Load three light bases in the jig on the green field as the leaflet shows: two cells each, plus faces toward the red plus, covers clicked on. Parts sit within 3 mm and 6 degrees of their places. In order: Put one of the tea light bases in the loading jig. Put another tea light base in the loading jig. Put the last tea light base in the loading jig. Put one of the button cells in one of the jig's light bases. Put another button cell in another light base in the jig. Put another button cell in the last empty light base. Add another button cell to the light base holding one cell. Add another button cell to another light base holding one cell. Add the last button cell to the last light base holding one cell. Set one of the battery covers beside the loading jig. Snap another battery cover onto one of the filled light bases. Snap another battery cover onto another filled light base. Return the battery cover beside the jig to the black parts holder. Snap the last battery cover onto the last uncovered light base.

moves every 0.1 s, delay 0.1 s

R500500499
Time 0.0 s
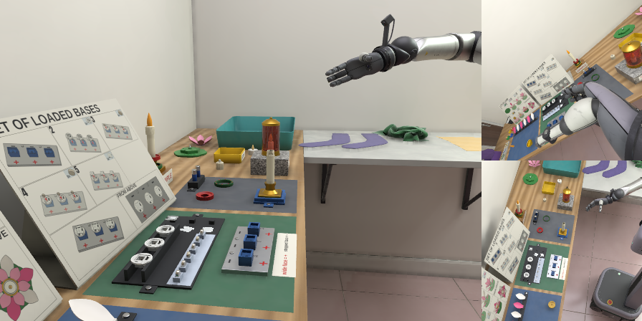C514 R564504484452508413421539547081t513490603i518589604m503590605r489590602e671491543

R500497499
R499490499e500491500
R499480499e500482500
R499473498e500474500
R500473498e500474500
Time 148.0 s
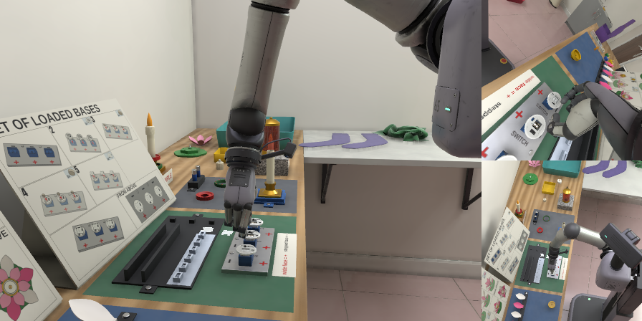C514 R502573410498599517481516403013t514521591i514558592m505536563r492534555e525457411

R483498534491545518500e509501555
R479501542489555517500
R475504546487561513500
R473506548487564508500
R473508547487563502500
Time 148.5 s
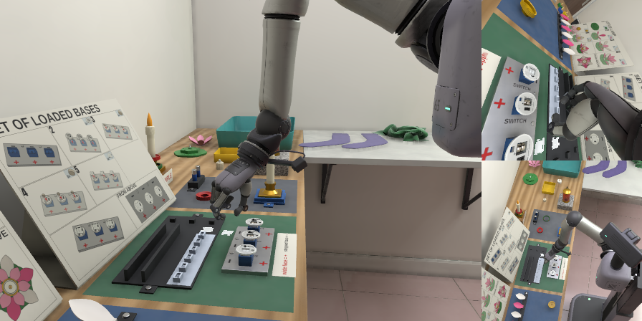C514 R493573424485599508421493439013t514521591i514558592m505536563r492534555e528457431

R474510545488560497500
R478513536490549492500
R483516525492537490500
R489515513495523492500
R494514506498511495500
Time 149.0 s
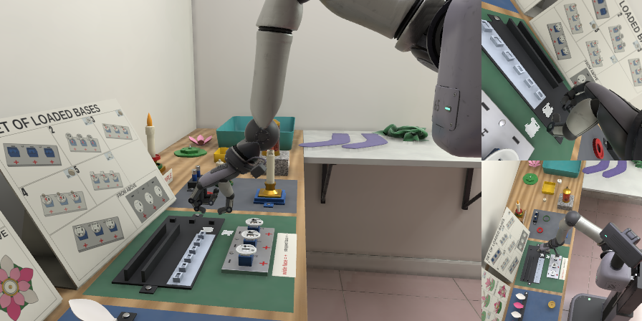C514 R484579440497600501400497509013t514521591i514558592m505536563r492534555e526463436

R498510502500504498500
R500507500
R500503499
hold
hold
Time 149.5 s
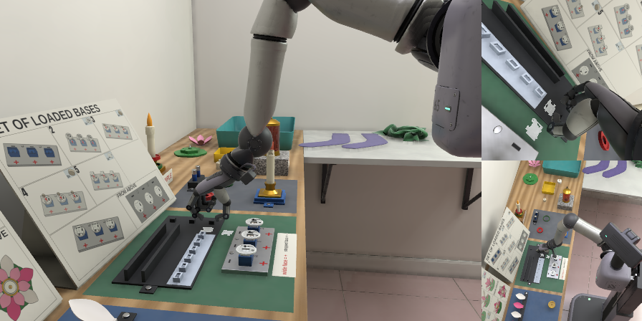C514 R483582441500600500401500515013t514521591i514558592m505536563r492534555e524467434

hold
R500501498500499500500
R500503497500498500500
R499506496500496500500
R498507496500495500500
R498507496500496500500
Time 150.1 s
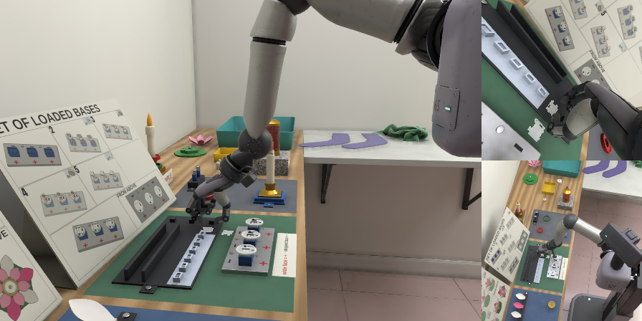C514 R483584441500600500401500512013t514521591i514558592m505536563r492534555e524468434

R499507497500497500500
R500506498
R500506499
R500505499
R501504499
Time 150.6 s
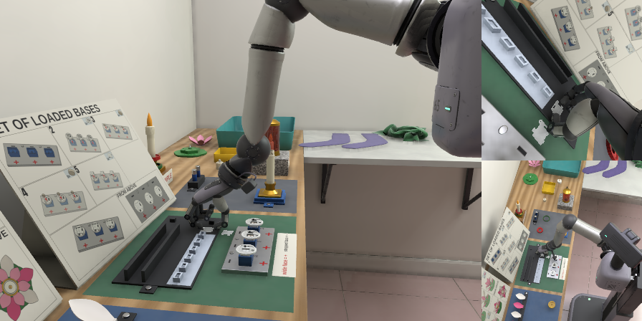C514 R482587440500600500400500509013t514521591i514558592m505536563r492534555e523471435

hold
R501501499i500501500
hold
Rt500502499i500499500
Rt500504499i500497500m501500499r500500499
Rt500505499i500496499m501500497r500500497
hold
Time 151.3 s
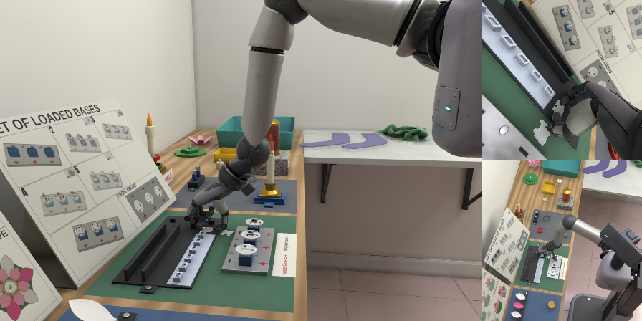C514 R482588440500600500400500509010t514524590i514556591m505536562r492534554e523472436

Rm500500497
Ri500498500m500500497r500500498
Rt500501500r500500498
Rt500502500m500500497r500500498
Ri500497500r500501498
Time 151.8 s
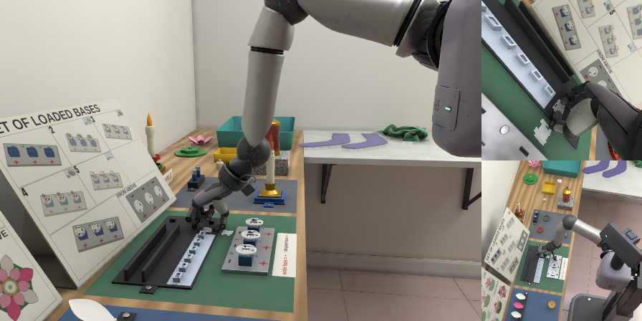C514 R482588440500600500400500509006t514526590i515554590m506536557r492534551e523472436

Rm500500498
Rt501503499m500501498
Rr500501499
hold
R501499499
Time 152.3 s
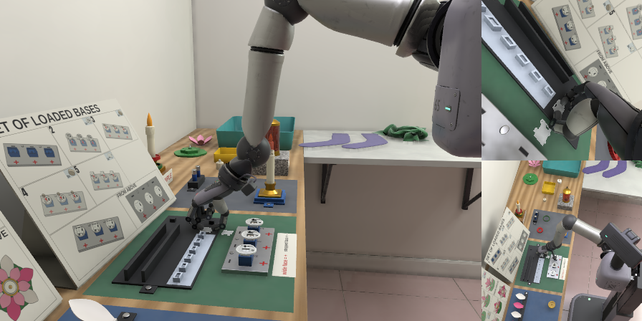C514 R482588440500600500400500509007t515526590i515554591m506537554r491535549e523472435

R500498499
R499497499
R497496500
R494496500
R491497501i501496499
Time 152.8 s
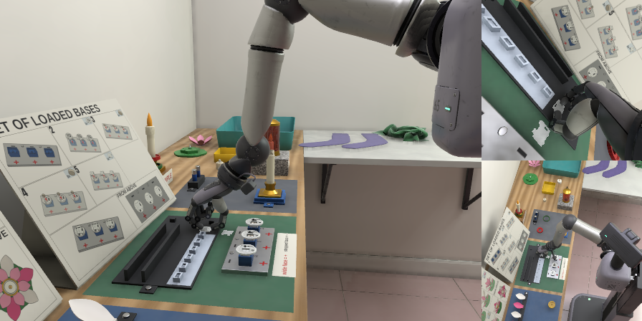C514 R482587440500600500400500509007t515526590i515554591m506537554r491536548e523472435

R489499501
R489499501
R490499500
R493499500
R496500499
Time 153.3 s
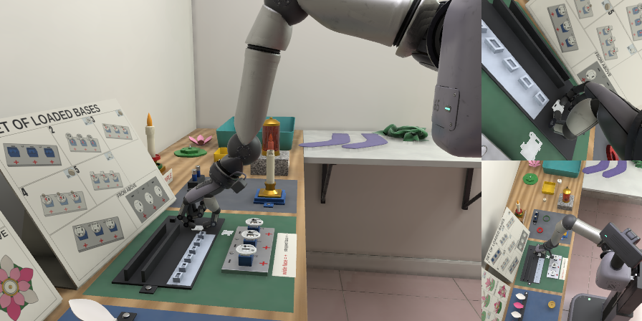C514 R477587441500600500400500509007t515526590i515553592m506537554r491536548e523472436

hold
hold
R500499499
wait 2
R501496499
R501493499
R501488499
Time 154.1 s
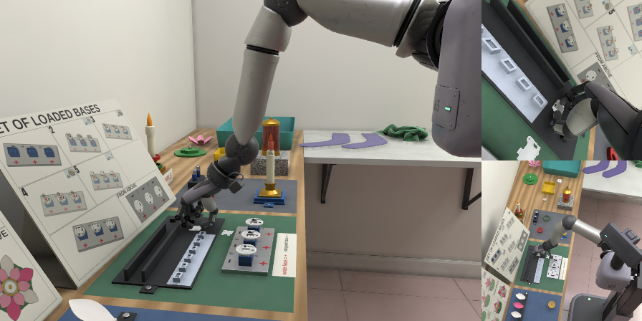C514 R476587441500600500400500509007t515526590i515553592m506537554r491536548e522473436

R501485498
R501481494501501504500
R503480487502503508500
R505480479502508512500t500504499i501496497
R506483472501515514500
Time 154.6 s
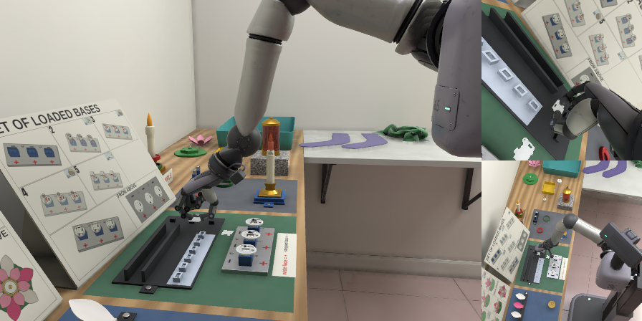C514 R476581439496600501401496510007t515526590i515553592m506537554r491536548e524467433

R507486468499523513500
R507489467496531512500
R507491469493538509500
R506493473491544507500e499497460
R505495479489548505500e500498478
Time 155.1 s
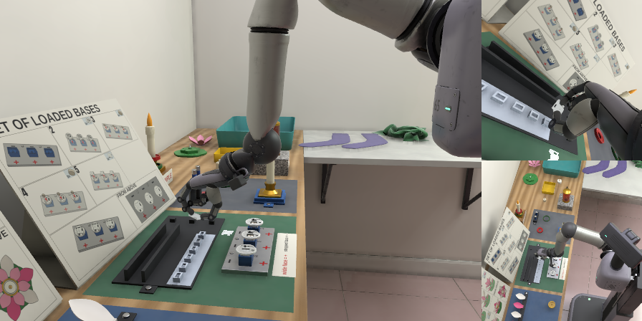C514 R478575427479598502412480543007t515526591i516553591m506537554r491536548e521464415

R504497486488550503500e500500490
R503498493488551501500e499502499
R502499497487552500500e498505506
R501500498487555499500
R501501499487557497500
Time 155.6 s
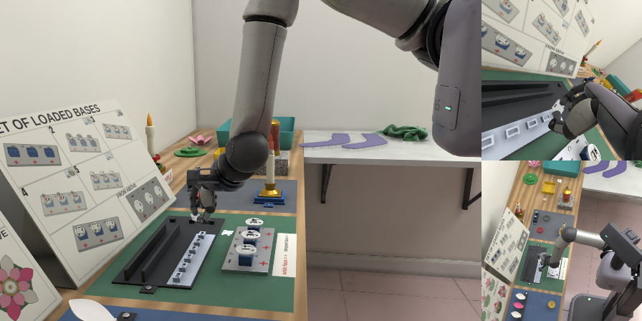C514 R479573422476597503464489593007t515526591i516553591m506537554r491536548e521464410

R501501499487559496500
R501501499487560495500
R501502499487562495500
R500502499489562494500
R500502500490561493500
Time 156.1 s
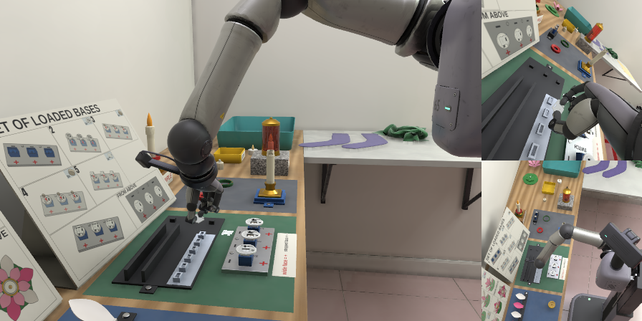C514 R479574421483598502547506588007t515526591i516553591m506537554r491536548e519472420

R500501499492558493500
R500501499494552494500
R500502499496545494500t500505498i500497499
R500503500497536494500e501529510
R500504499498528495500
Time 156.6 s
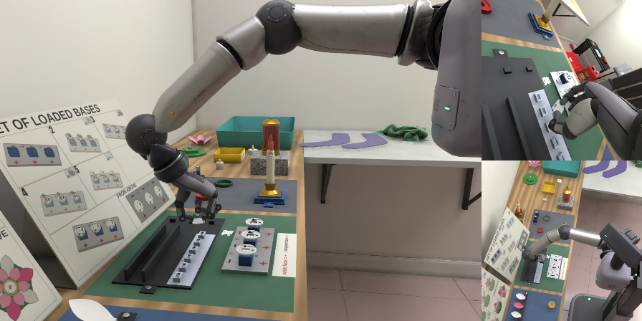C514 R479575421494600501597506524007t515526591i515553591m506537554r491536548e517487427

R501505500499518496500e501524507
R501506500500511497500
R501505500
R501504499500502500500
hold
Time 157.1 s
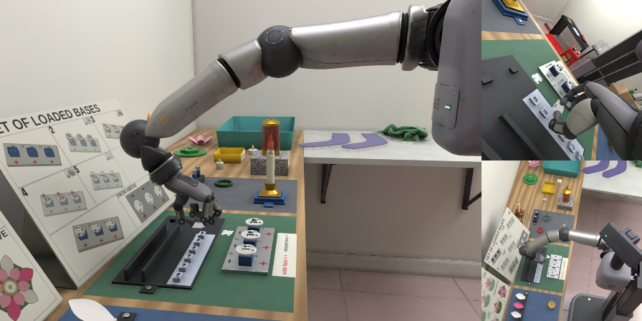C514 R479577421500600500600500496007t515526591i515553591m506537554r491536548e518496429

hold
hold
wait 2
R504499499
R509500498
R519500497
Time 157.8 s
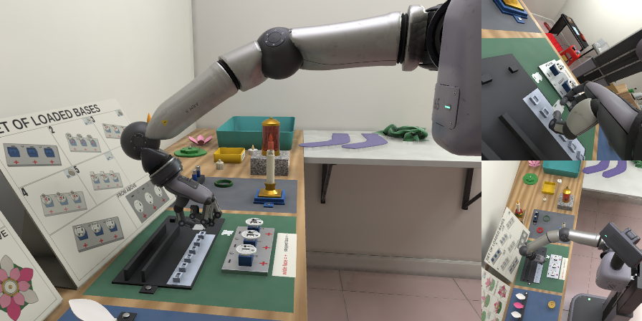C514 R480578421500600500600500496007t515526591i515553591m506537554r491536548e518496429

R528500495500499500500
R536500494
R539500493500498500500
R540499493
R539500494499498500500
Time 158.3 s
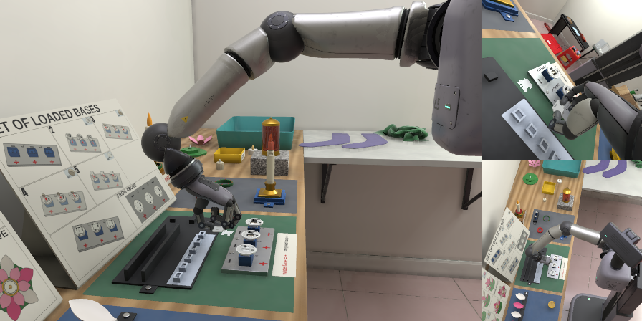C514 R491578420500600500600500497007t515526591i515553591m506537554r491536548e520488437

R534500495
R527500496
R516499497
R508500498
hold
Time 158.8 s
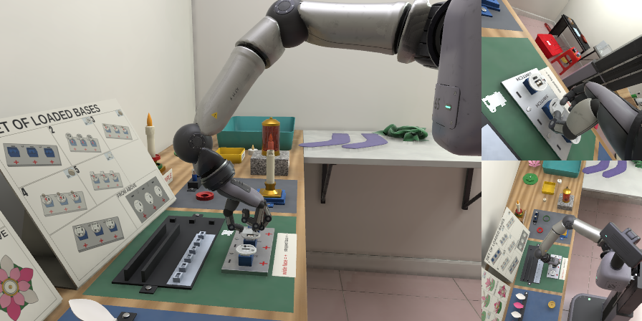C514 R504579418499600500600501499007t515526591i515553591m506537554r491536548e523482442

R502502499
R501502499
R501502499
R500502499
Rt500503498i500497499
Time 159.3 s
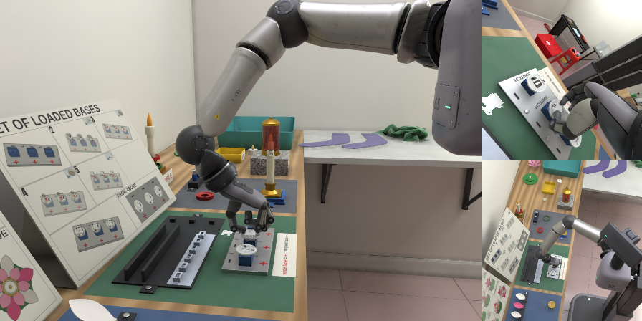C514 R505579418500600500600500499007t515526591i515553591m506537554r491536548e523482443

Rt500501500i500499500
Rt500499500i500501500
Rt500497500i500502500
Rt500496501i500504500
Rt500496500m500499503r500499503
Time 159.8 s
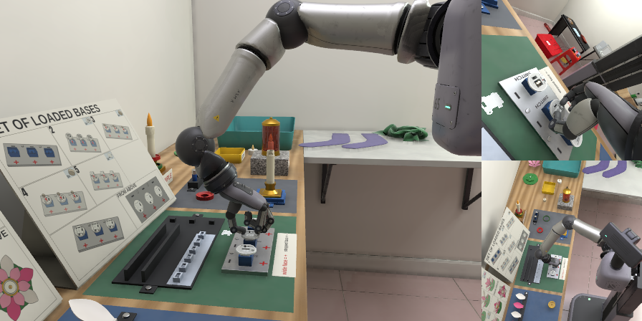C514 R504580418500600499600500499008t514525591i515554591m506537554r491536548e523483442

Rm500500505r500499504
Rm500500504r500499504
Rm500500503r500499503
Rm500500503r500499503
hold
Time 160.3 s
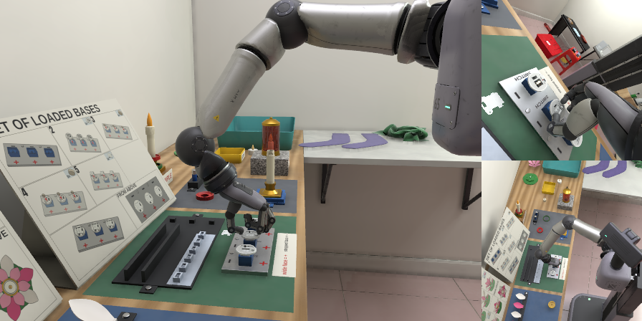C514 R504580418500600499600500499013t514522591i515557591m506537560r492534554e523483442

Rr500500501
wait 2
R501497499
R501495499
R500494499501500501500m500500501
R498494499501500503500r500500501
R494496499500500507500
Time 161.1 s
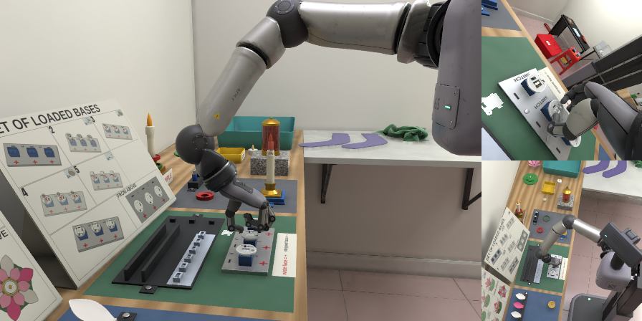C514 R504579418500600500600500499013t514522591i515557591m506537561r492534555e523482443

R491497499500500510500
R490499499500500511500
R491499499501500511500
R493500499500500508500
R496500499500500505500
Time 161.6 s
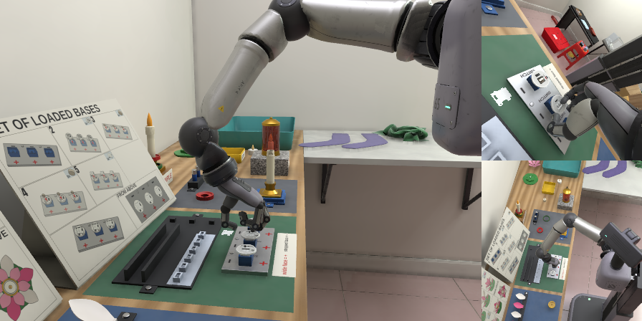C514 R501578418487599500599513499013t514522591i515557591m506537562r492534555e525478444

R498502499
R500502499
R500503499
hold
R501503499
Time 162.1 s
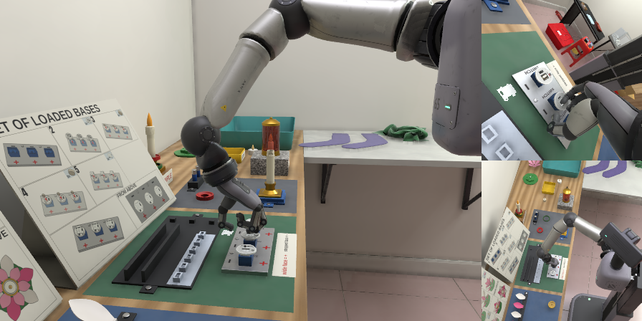C514 R499579418483598500598517499013t514522591i515557591m506537562r492534555e525478444

R501504499i499501501
R500505499
R500506500
R499508499i499503502
R499509499i499504503
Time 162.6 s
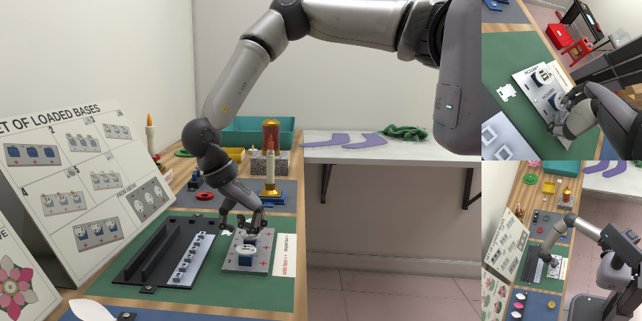C514 R500579418483599500599517499012t514522591i515556590m506537562r492534555e525479444

hold
R499509499
Ri498505505
Ri498506505
Ri498507506
Ri498508506
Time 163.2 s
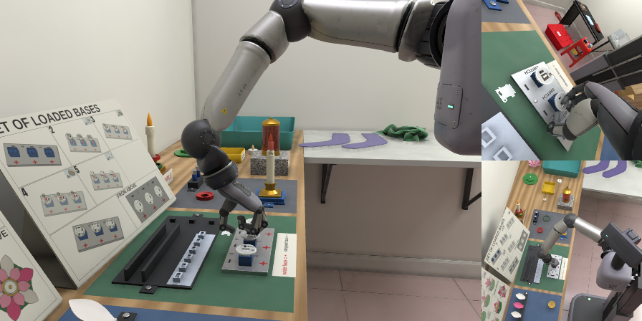C514 R500580418484599500599516499012t514522591i515555589m506537562r492534555e524480444

hold
Ri498509507
R498507499i497510507
R498503499
R499499499i497511507
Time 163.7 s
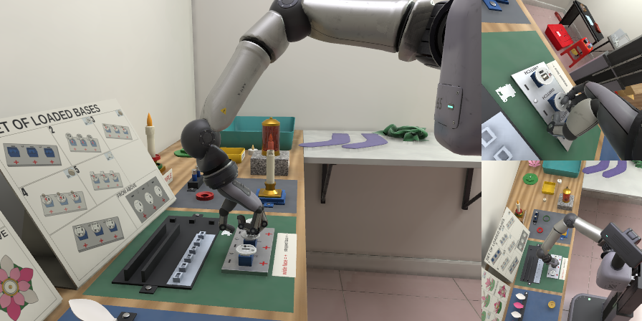C514 R500580418484599500599516499012t514522591i515555590m506537562r492534555e524479444

R499493499
R501490499
R501489499
R501490499i499503500
R501493499i501495496
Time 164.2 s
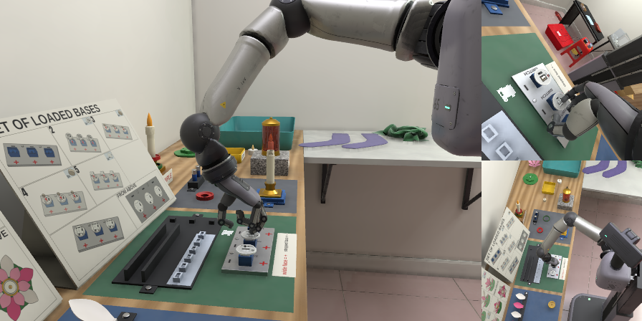C514 R499577418483599500599517499017t514522591i512565597m506537562r492534555e525477444

R501496499i502493495
Ri502493496
hold
hold
R500498499
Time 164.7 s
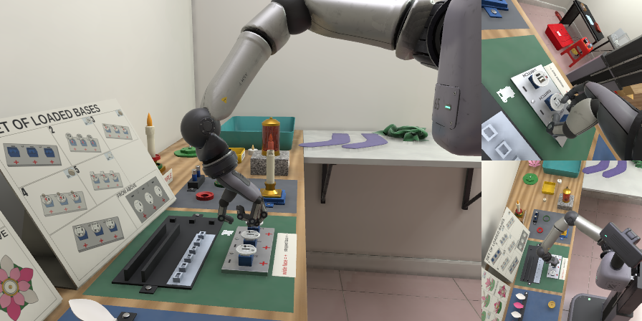C514 R499575418483598500598517499013t514521591i515558592m506537562r492534555e526476445

R500496499
R501493499500503502500
R501491498500508504500
R502492499500520507500
R502493499498533508500e515488516
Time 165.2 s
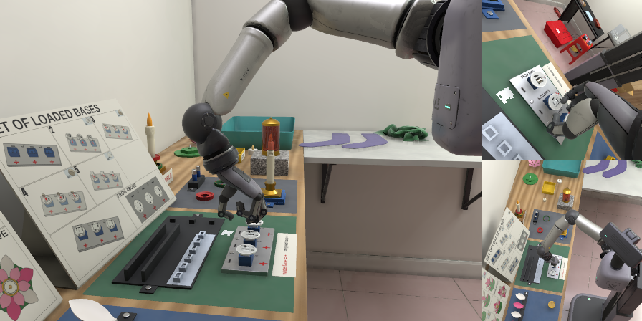C514 R499573418480598501598520494013t514521591i515558592m506537562r492534555e527474446

R501495499494548508500e521491524
R500496500490559506500
R497499508487565502500e533509541
R493502517485567499500e540522548
R489505527484567495500e546535550
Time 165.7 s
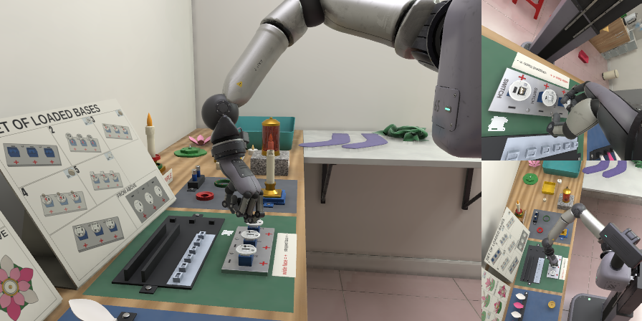C514 R499571419476597508564522427013t514521591i515558592m506537562r492534555e536472456

R486507535484565492500e544537542
R484510539486557489500e536535530
R484512539489547488500e525533519
R487515533493532490500e511527509
R490516525497519493500e504522504
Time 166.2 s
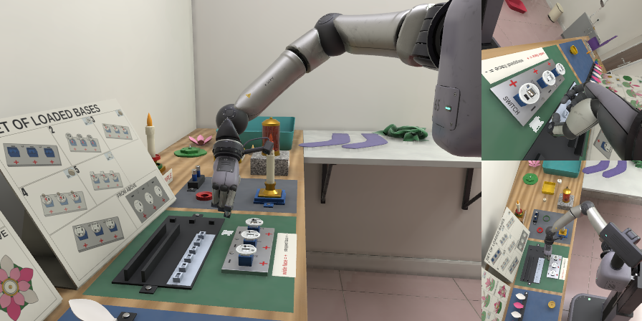C514 R493575434495600502487501401013t514521591i515558592m506537562r492534555e551486472

R495516514499508496500e498516500
R498514506
R500511501
R500508499
hold
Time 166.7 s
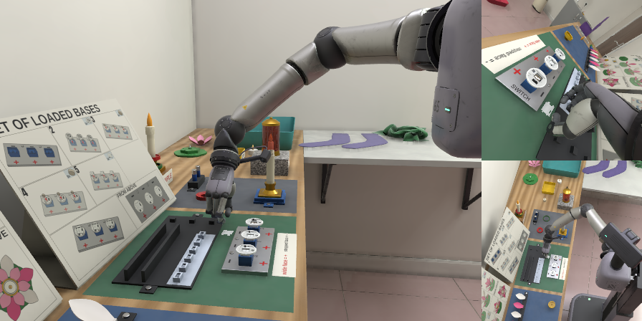C514 R491582439500600500476500403013t514521591i515558592m506537562r492534555e551493473

R500502499
hold
hold
R501501498500501500500
R502504498
R503507497500502500500
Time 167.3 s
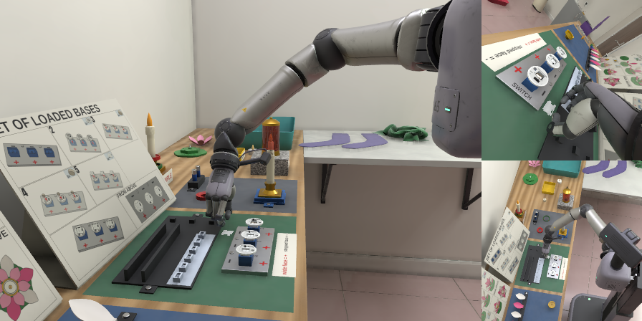C514 R491583439500600500476500403013t514521591i515558592m506537562r492534555e551493472

R503509497500502500500
R502509497500502500500
R502508497500502500500
R501507498e503509501
R501507498
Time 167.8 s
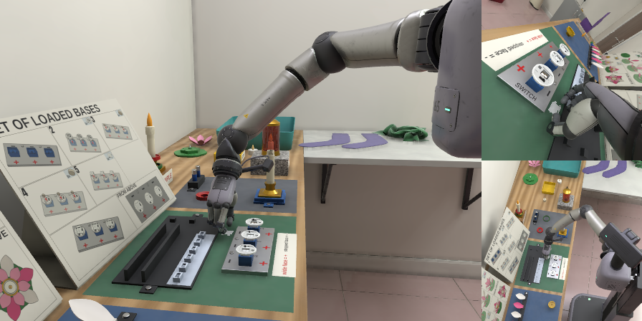C514 R492587438500600500473500404013t514521591i515558592m506537562r492534555e551495472

R501506499
R500504500
hold
Ri499501500
hold
Rt500502500i500496501
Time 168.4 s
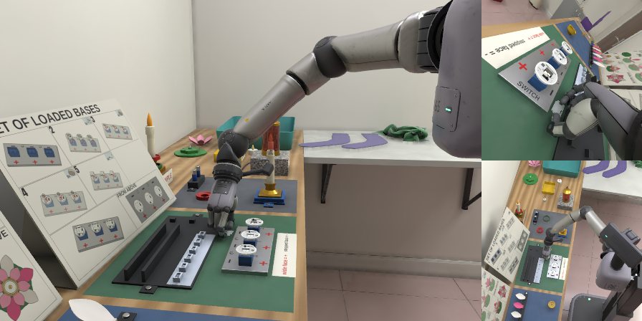C514 R492589438500600500473500404013t514522591i514557591m506537562r492534555e551498472

R500501499t500504500
hold
Rt500502499i500499499
Rt500503499i500497499m500500497r500500498
hold
